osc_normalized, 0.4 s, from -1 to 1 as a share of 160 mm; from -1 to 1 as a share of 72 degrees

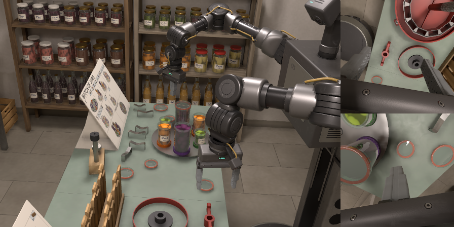R 531 -433 168, 0 0 -100, 64 -77 0, 0. L 503 389 299, 0 0 -100, 100 -1 0, 87. Base. Camera 741 1193 993, -11 -86 -50, -99 10 4

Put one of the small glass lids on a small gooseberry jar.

[0.048, -0.069, -0.222, 0.000, 0.000, 0.206, 0.03, 0.000, 0.000, 0.000, 0.000, 0.000, 0.000, -0.58, 0.000, 0.000, 0.000]
